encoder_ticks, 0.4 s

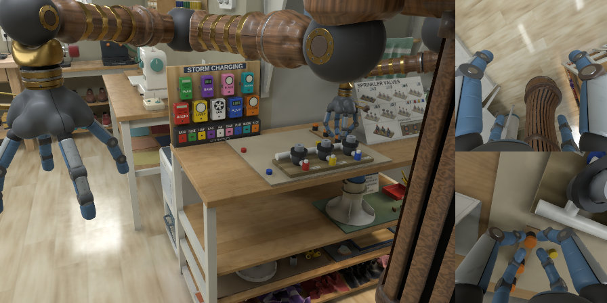R joints 86 77 -106 99 74 -77 -29, 544 -596 66, 0 0 -100, 70 72 0, 39, tips 0 -29 179, 29 0 179, 0 29 179, -29 0 179. L joints -5 89 83 123 -92 -96 61, 376 624 327, -1 0 -100, 100 -1 -1, 195, tips 0 110 179, 110 0 179, 0 -110 179, -110 0 179. Torso joints 372. Camera -231 768 639, 68 -60 -41, -66 -75 0
3032,2922,842,3177,2891,1176,1714,39,0,-29,179,29,0,179,0,29,179,-29,0,179,1993,3055,2997,3447,996,952,2743,195,0,110,179,110,0,179,0,-110,179,-110,0,179,372

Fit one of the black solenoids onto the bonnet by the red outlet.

3030,2909,833,3167,2877,1185,1711,23,0,-20,179,22,0,179,0,21,179,-22,0,179,1993,3055,2997,3447,996,952,2743,195,0,110,179,110,0,179,0,-110,179,-110,0,179,372
